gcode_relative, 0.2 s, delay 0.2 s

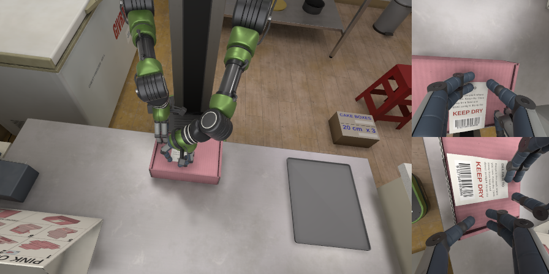R 510 -113 876, 41 6 -91, 91 -10 41, 19, tips 0 -18 145, 12 18 146, -12 18 146. L 600 -70 876, 9 -21 -97, -13 -97 20, 21, tips 0 19 145, 12 -18 147, -12 -19 147. Base. Camera 955 -34 1624, -51 8 -85, 2 100 8

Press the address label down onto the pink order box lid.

T1 G91 G1 X0.0 Y0.0 Z0.0 A0.0 B0.0 C0.0 S37.9
T2 G91 G1 X0.0 Y0.0 Z0.0 A0.0 B0.0 C0.0 S27.4
